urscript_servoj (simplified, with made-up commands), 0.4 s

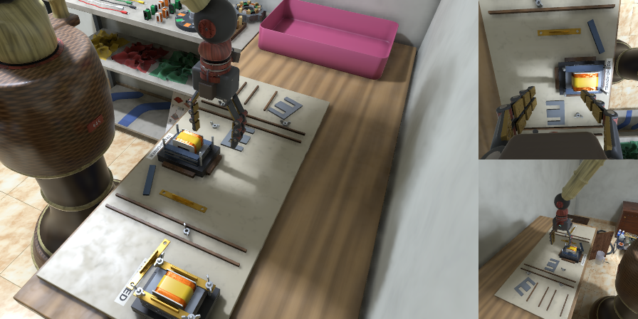R joints -3 20 30 95 -1 34 94, 579 26 117, 0 -1 -100, -100 0 0, 99. Torso joints 260. Base. Camera 875 -547 692, -26 64 -72, 91 41 4
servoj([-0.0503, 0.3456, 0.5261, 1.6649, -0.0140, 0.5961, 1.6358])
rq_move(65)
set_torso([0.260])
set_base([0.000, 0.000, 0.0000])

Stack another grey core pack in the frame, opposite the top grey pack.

servoj([-0.2004, 0.3981, 0.5155, 1.6050, 0.0003, 0.6116, 1.7749])
rq_move(108)
set_base([0.000, 0.000, 0.0001])
